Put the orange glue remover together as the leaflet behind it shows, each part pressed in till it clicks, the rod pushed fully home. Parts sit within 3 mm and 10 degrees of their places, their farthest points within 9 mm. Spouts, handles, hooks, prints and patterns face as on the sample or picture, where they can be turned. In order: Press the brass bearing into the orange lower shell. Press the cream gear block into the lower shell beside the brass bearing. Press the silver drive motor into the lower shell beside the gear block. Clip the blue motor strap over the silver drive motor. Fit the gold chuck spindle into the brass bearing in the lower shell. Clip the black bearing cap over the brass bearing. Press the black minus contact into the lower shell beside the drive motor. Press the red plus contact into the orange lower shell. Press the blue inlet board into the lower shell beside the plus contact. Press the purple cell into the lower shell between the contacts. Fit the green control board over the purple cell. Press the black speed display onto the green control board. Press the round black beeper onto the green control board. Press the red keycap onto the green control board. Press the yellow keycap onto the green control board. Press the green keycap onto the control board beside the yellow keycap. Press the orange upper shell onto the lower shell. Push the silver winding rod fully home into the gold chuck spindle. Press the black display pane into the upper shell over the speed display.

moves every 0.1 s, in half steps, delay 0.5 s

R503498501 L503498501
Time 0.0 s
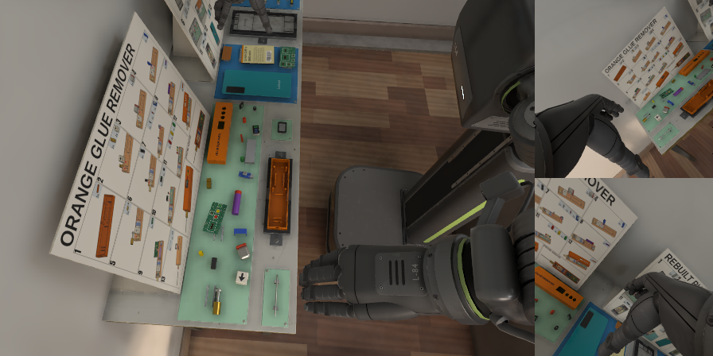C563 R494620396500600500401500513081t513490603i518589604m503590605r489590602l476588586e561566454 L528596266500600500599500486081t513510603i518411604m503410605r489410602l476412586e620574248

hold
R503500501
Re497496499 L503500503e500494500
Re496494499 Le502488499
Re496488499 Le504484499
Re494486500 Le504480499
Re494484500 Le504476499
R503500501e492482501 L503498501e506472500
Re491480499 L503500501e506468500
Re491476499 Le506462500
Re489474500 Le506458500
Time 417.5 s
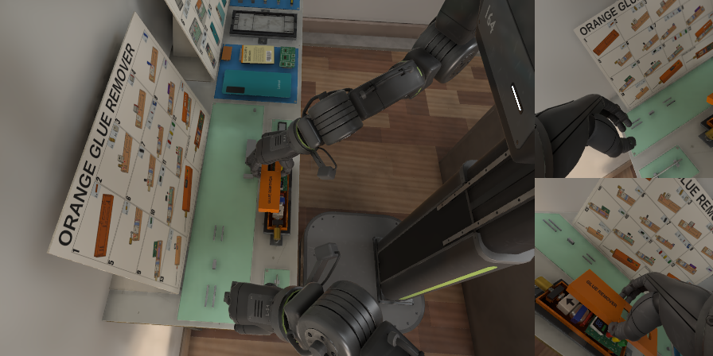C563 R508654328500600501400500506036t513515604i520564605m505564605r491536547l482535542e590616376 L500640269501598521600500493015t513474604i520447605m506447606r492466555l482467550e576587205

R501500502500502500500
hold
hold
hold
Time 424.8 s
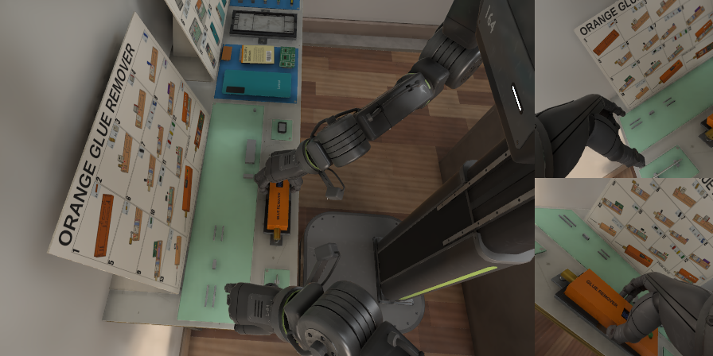C563 R512662324500600500400500507046t512510604i519569605m505568605r492534555l482533550e593616372 L500640269501598521600500493055t512506605i515415605m505463569r492466555l482467550e576587205

R503494501 L508516499498500501500t500488495i500511492
R503488501 L517538494496500499500t500487489i500511487
R502476506498500501500 L530568488492500501500t500488488i501510492
R500462513 L540596482490500501500t501489491i501511495
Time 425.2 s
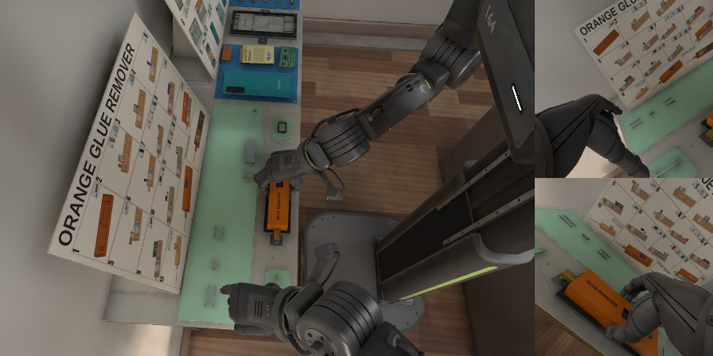C563 R512662324500600500400500507046t512510604i519569605m505568605r492534555l482533550e593616372 L500640269501598521600500493060t512511603i513413604m505464563r492466555l482467550e576587205

R498452530496500501500e502498529 L546608480488500502500t501489496i501510499e541524522
R496448556494500502500 L545602482488500502500t501491498i501511500
R496450586492500501500 L536580487490500501500t501489499
R495454612489500500500 L523550494494500500500i501505500
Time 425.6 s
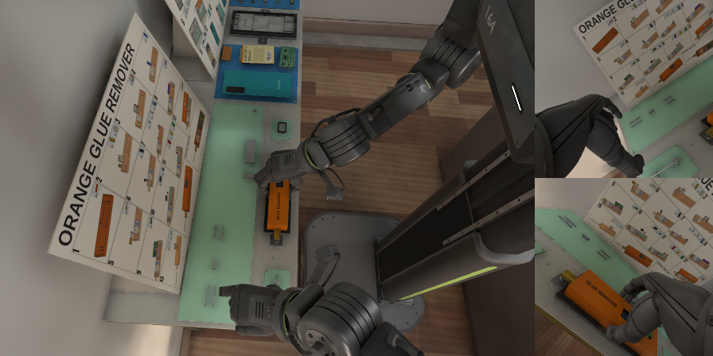C563 R512661324500600500400500507046t512510604i519569605m505568605r492534556l482533550e593616372 L500642268501598520600500493039t513497599i513427596m505464562r492466555l482467550e577588205

R492460630487500500500 L514528497i500504500
R491462637485500501500 Lt500498500i500502499
R489464639486500503500e513458623 Lt500499498i502509496m500500499r500500499
R489462639486500503500 Lt500502500i500501500m500499500r499500500
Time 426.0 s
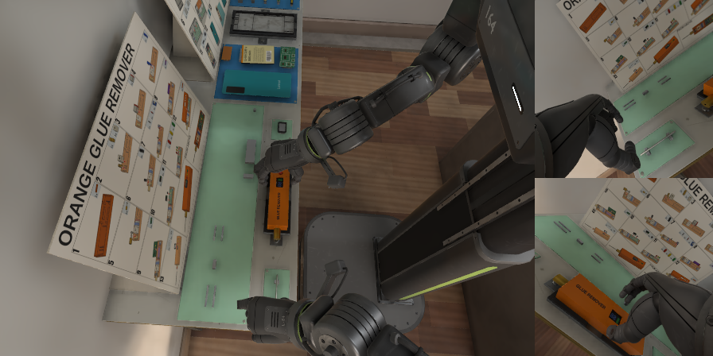C563 R511655327500600498400500507046t512510604i519569605m505568605r492534556l482533550e593616376 L506657265501599515600500493019t514484591i514441592m505464562r492466555l482467550e583591208

R491462639488500502500 Lt500499500
R491464637487500500500 Lt501490497i501506497m500500499r500500499l500500499
R493466625487500500500 Lt500499500i500499500m500500501r500499500l500500501
R493472606490500501500 Lt500500501
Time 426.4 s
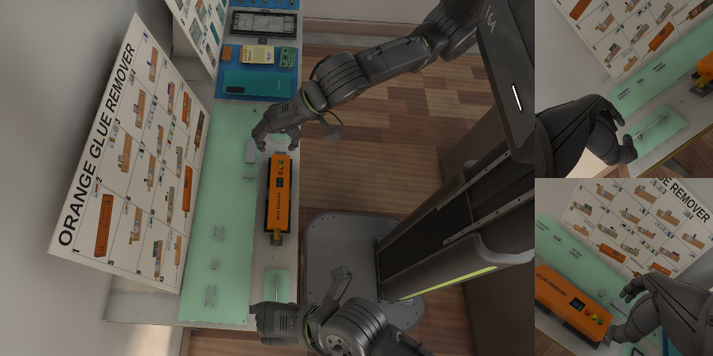C563 R510649345500600492400500507046t512510604i519569605m505568605r492534556l482533550e596613390 L509663264501599513600500493008t515476590i515447592m505464562r492466555l482467550e585593210

R495478578 Lm500500501r500500501l500500501
R498486547496500501500
R500492523
hold
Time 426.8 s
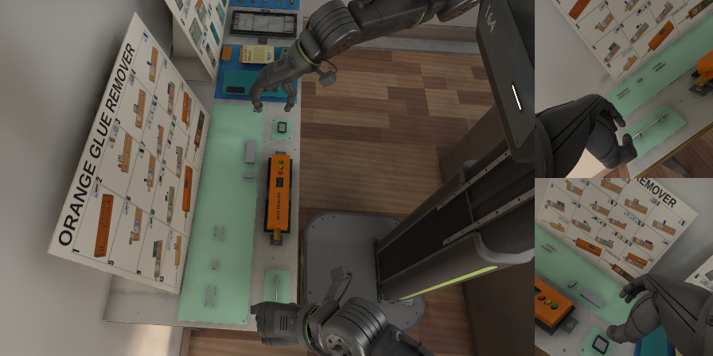C563 R509643366499599485400500507046t512510604i519569605m505568605r492534556l482533550e598605409 L509664264501599512600500493004t515473590i515450591m505463562r491466555l482467550e585593210

R501498504
hold
hold
hold
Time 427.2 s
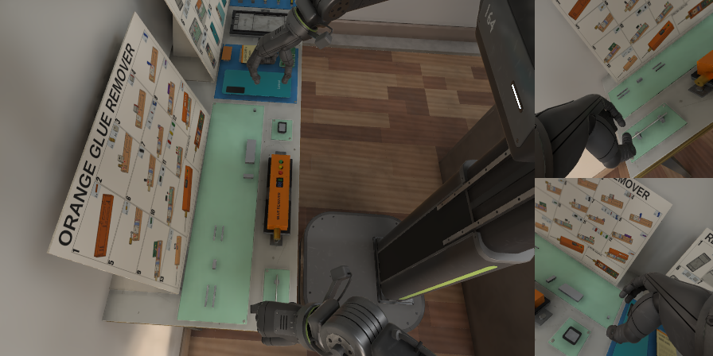C563 R508640380499598480400500506046t512510604i519569605m505568605r492534556l482533550e600596420 L509664264501599512600500493005t515473590i515448591m505463563r492466556l482467550e585593210

hold
hold
hold
hold
hold
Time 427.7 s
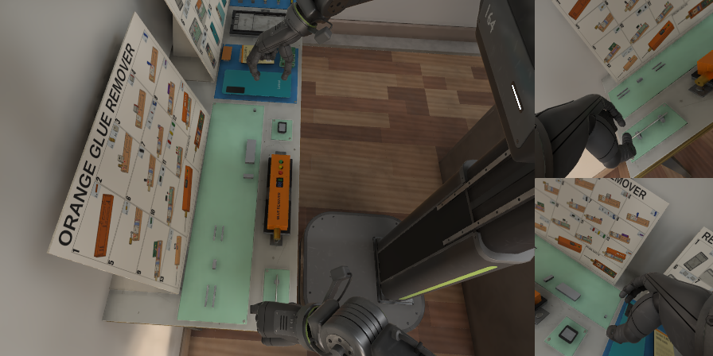C563 R507639382499598480400500506046t512510604i519569605m505568605r492534556l482533550e600595421 L509664264501599512600500493005t515473591i515448591m505463562r492466556l482467550e585593210

L503500501
L503502508
L504506524
L503512539
L504520547
L503526545
L505528532
L504526518
L503520508
hold
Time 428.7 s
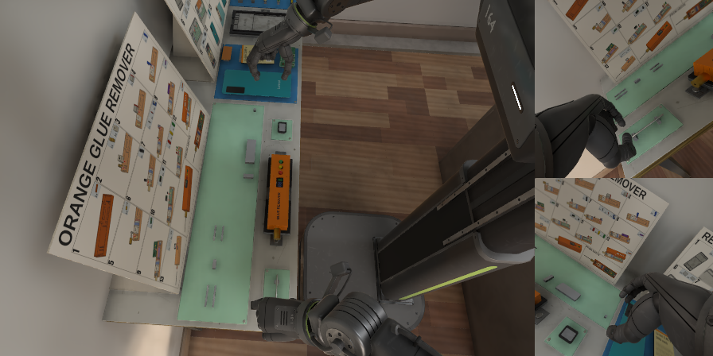C563 R507639382499598480400500506046t512510604i519569605m505568605r492534556l482533550e600595421 L509664267501599512600500493005t515473591i515448591m505463562r492466556l482467550e585595212

hold
hold
hold
hold
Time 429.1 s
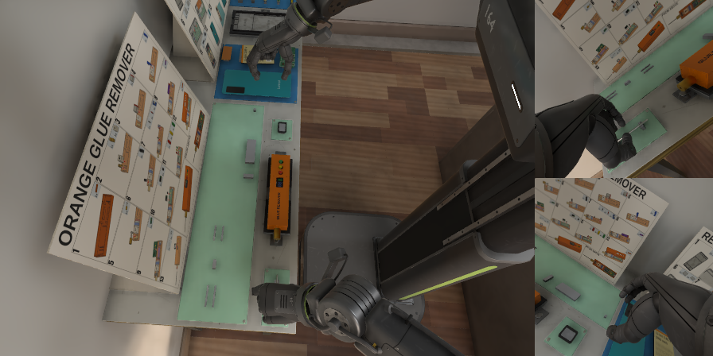C563 R507639382499598480400500506046t512510604i519569605m505568605r492534556l482533550e600595421 L509669272501599512600500493005t515473591i515448591m505463562r492466556l482467550e586600218

hold
hold
L501500497
hold
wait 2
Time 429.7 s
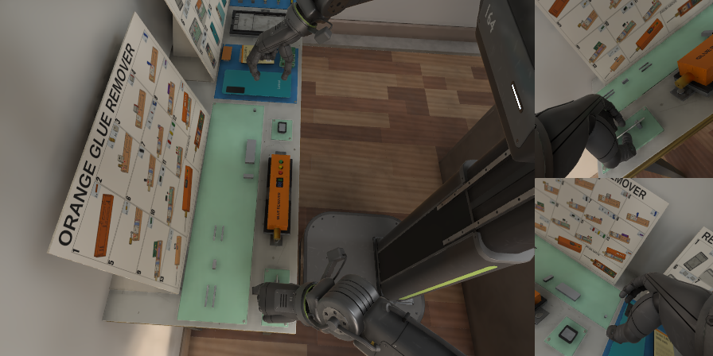C563 R507639382499598480400500506046t512510604i519569605m505568605r492534556l482533550e600595421 L509670273501599512600500493005t515473591i515448591m505463562r492466556l482467550e586600219

Lt500497500i500502501
Lt500494500i500504501
Li500505500
Li501506500
Lt500498500i501505500
Lt500497500i501505500
Lt500497500i500503499
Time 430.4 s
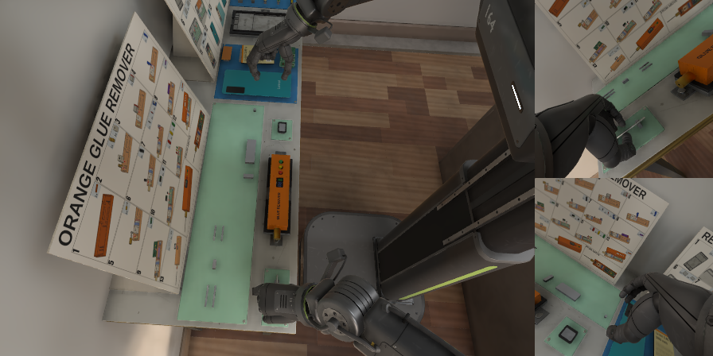C563 R507639382499598480400500506046t512510604i519569605m505568605r492534556l482533550e600595421 L509670272501599512600500493003t515472591i515449592m505463562r492466556l482467550e586600219

Lt500500499i500501499
Lt500498498i500503498m500500499r500500499l500500499
Lt501497497i501504497m500500497r500500497l500500498
Lt501496497i501505497
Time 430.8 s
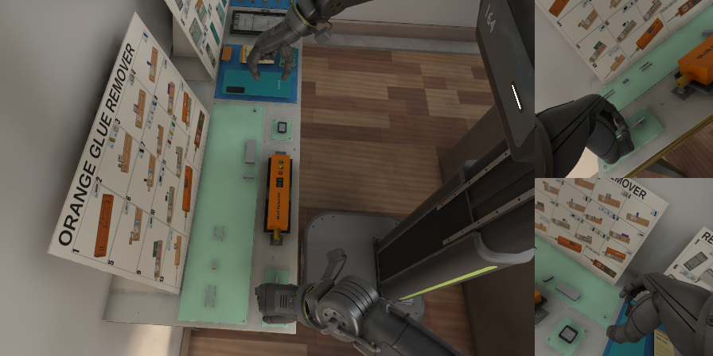C563 R507639382499598480400500506046t512510604i519569605m505568605r492534556l482533550e600595421 L509670272501599512600500493000t515467591i516455592m505464562r492466556l482467550e586600219

Lt501495497m500500497l501500498
Lt501494497i501506497m500500497r500500498l501500498
Lr500500498
Lt501493496i501507496m500500498r500500498l500500498
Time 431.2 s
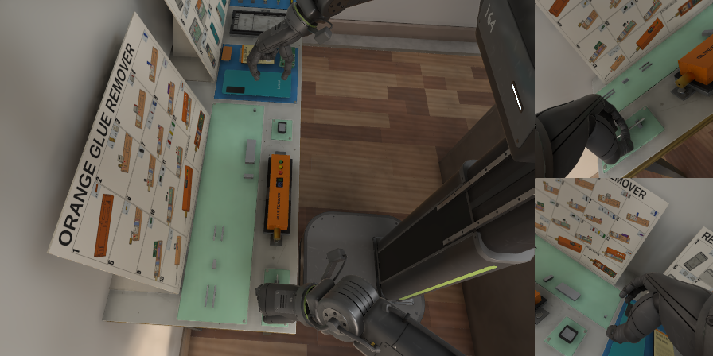C563 R507639382499598480400500506046t512510604i519569605m505568605r492534556l482533550e600595421 L509670272501599512600500493000t515467590i516456592m505463562r492466555l482467550e586600219

Lt501492496r500499499
Lt501491495i501508495r500499499l500499499
Lt501490495
Li501509494
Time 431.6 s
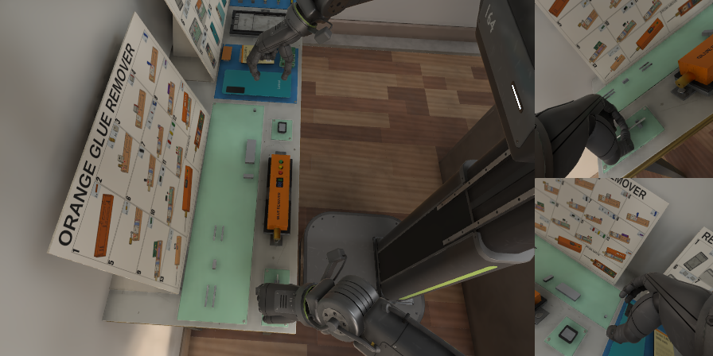C563 R507639382499598480400500506046t512510604i519569605m505568605r492534556l482533550e600595421 L509670272501599512600500493000t515467590i516457592m505463558r492466552l482467547e586600219

Lt501489494i502510493
hold
Lt501488493i502511492
hold
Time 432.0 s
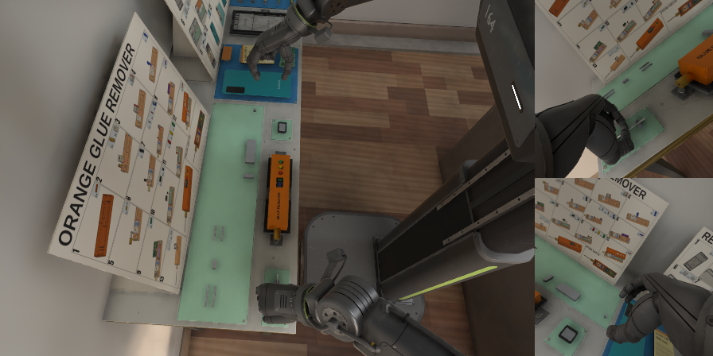C563 R507639382499598480400500506046t512510604i519569605m505568605r492534556l482533550e600595421 L509670272501599512600500493000t515467590i516457592m505463556r492466551l482466546e586600219

Lt502487492i503512491r500499499
hold
Lt502486491i503514490m500499499l500500499
hold
R499500498 Lt502484490i503515489r500500499
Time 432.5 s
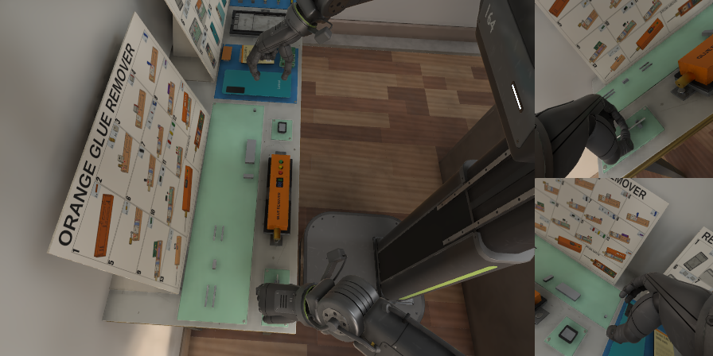C563 R507639382499598480400500506046t512510604i519569605m505568605r492534556l482533550e600595421 L509670272501599512600500493000t515467590i516457592m505463556r492465550l482466546e586600219

R498500494500498500500 L500496500
R494504483500490500500 L500488500t503483489i504515488m500500499
R489508468502480499500 L500476500t503483488i504516487l500500499
R482514447504470501500 L499460504
R476518432504460501500 L496448512t503482487i504517486m500500499r499499499l500499499
R472520421507454502500 L484450533502502499500
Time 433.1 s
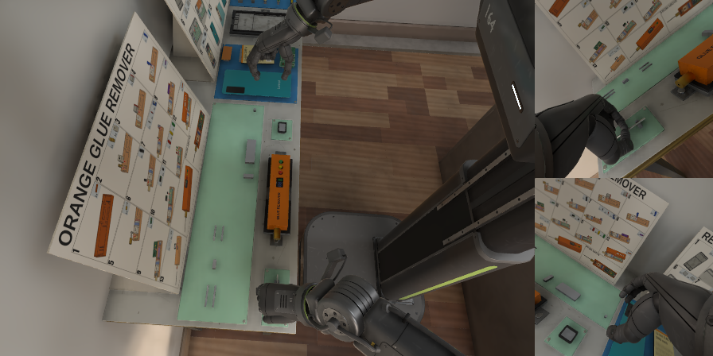C563 R507639382499598480400500506046t512510604i519569605m505568605r492534556l482533550e600595421 L509670272501599512600500493000t515467590i516457592m505462555r492465549l482466545e586600219

R470522415507450502500 L473458556504502499500t503481486i504518485m500500499
R470522413507448502500 L466474571506502500500
R468524414505446502500 L464488574506502500500t504480485i505519484m500500499r500500499
R469524411505446502500 L473496556506502500500e466526535
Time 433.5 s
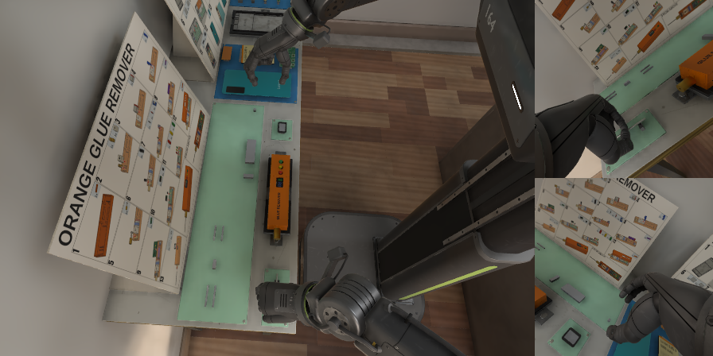C563 R506641378500598480400500498046t512510604i519569605m505568605r492534556l482533550e596597421 L509667273501599512600500493000t515467590i516457592m505462555r492465549l482466544e586599218

R469522411505446502500 L483498538
R471522411506448504500
R471520411506448504500
R471522411504448505500
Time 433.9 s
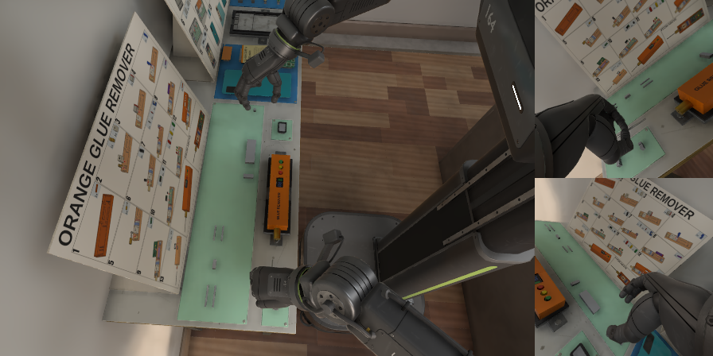C563 R501644365504599485404500474046t512510604i519569605m505568605r492534556l482533550e585600419 L506661279501599514600500492000t515467590i516457592m505462554r491464548l482465543e582602220

R470522413504448505500
R470522413504448505500
R470522413504448505500
R470522413503448508500
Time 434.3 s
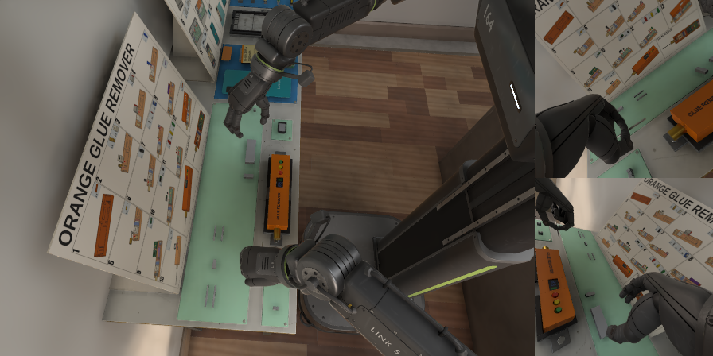C563 R496648352507599490415500447046t512510604i519569605m505568605r492534556l482533550e573603413 L502660287501599516600500492000t515467591i516457592m505462553r491464547l482465543e578605225

R470522413503448508500
R470522413503448508500
R470522413503448508500
R472520412503448508500
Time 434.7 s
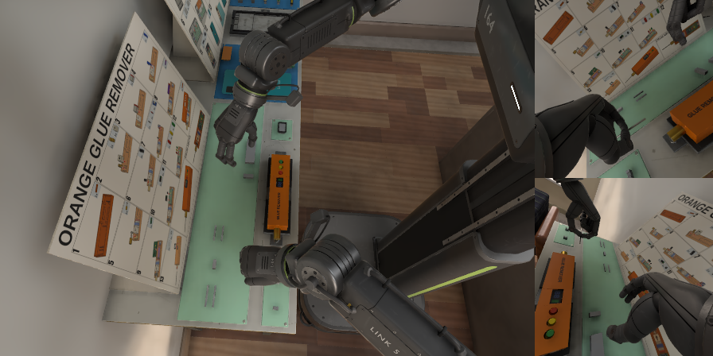C563 R491652337507600495435500424046t512510604i519569605m505568605r492534556l482533550e558604404 L502660287501599516600500492000t515467591i516457592m505462553r491464547l482465543e578605225

R473520416501450508500
R477518428500456506500
R481514441500464506500
R488510460501474504500
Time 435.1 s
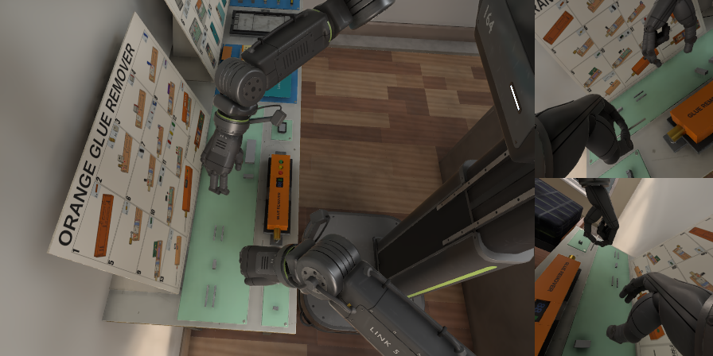C563 R486656324504600498459500409046t512510604i519569605m505568605r492534556l482533550e546603392 L502660287501599516600500492000t515467591i516457592m505462553r491464547l482465543e578605225

R494504477
hold
hold
hold
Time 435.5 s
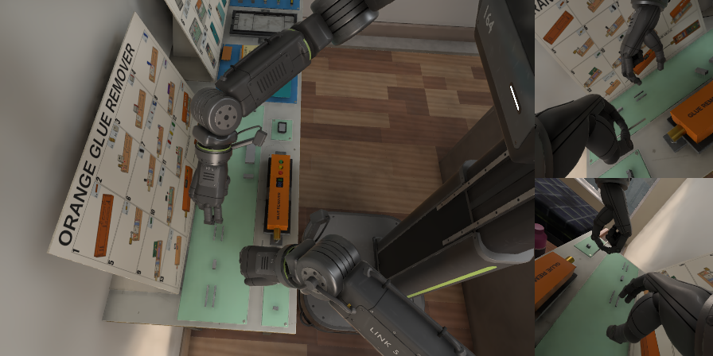C563 R482659312502600500482500402046t512510604i519569605m505568605r492534556l482533550e539600382 L502660287501599516600500492000t515467591i516457592m505462553r491464547l482465543e578605225

hold
hold
hold
hold
